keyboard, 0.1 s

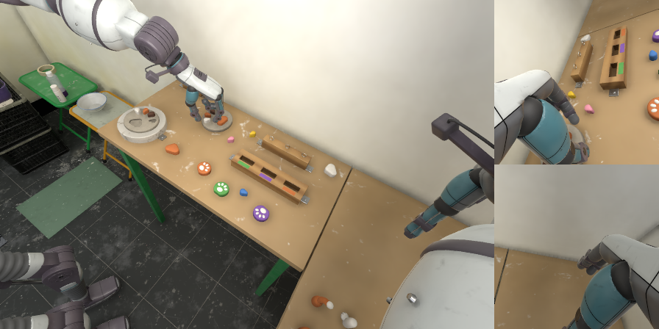R 367 344 175, 0 100 0, 87 0 50, 119, tips 21 -14 152, 30 130 154, 6 130 155. L -87 521 568, -1 100 -1, -100 -1 -2, 20, tips 21 -30 153, 23 -85 154, 9 -55 93. Base. Camera 610, 7 80 59, 100 -8 0

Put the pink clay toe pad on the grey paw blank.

L> d18 f2 s5 q6
